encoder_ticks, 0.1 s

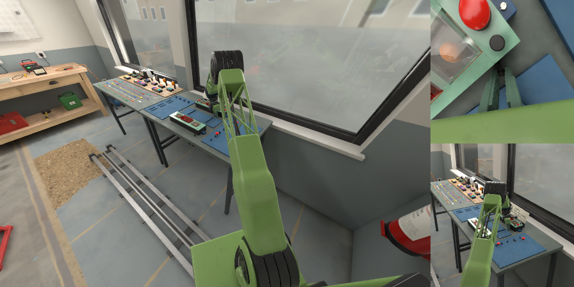R joints 5 53 76 -13 50 84, 1029 -130 818, 3 -17 -99, -99 -15 0, 13. Torso joints 546. Base. Head -16 42. Camera 20 172 1474, 71 -20 -67, -28 -96 0
2108,2649,2909,1905,2614,3002,13,546,0,0,2048,1866,2527

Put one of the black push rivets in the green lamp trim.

2110,2639,2902,1942,2647,2972,3,546,0,0,2048,1865,2527
